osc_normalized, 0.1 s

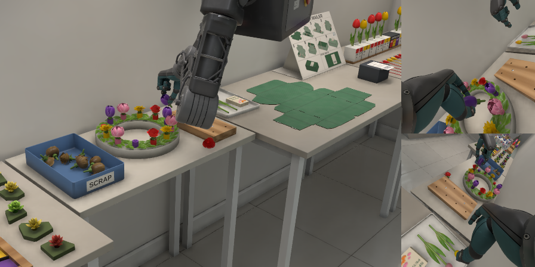R 363 -349 194, -6 -34 -94, 19 92 -35, 47, tips 15 4 124, 15 89 125, 7 43 74, -10 40 66. L 337 30 178, 20 4 -98, -87 46 -16, 12, tips 15 -28 124, 16 -65 125, 7 -45 63, -11 -44 55. Base. Camera -508 1560 866, 38 -82 -43, -90 -44 4

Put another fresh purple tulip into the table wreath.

[0.000, 0.000, 0.000, 0.000, 0.000, 0.000, 0.02, 0.000, 0.000, 0.000, 0.000, 0.000, 0.000, 0.000, 0.000, 0.000, 0.000, 0.000, 0.000, 0.033, 0.107, -0.006, 0.099, -0.044, -0.041, 1.00, 0.000, 0.000, 0.000, 0.000, 0.000, 0.000, 0.000, 0.000, 0.000, 0.000, 0.000, 0.000, 0.000, 0.000, 0.000]
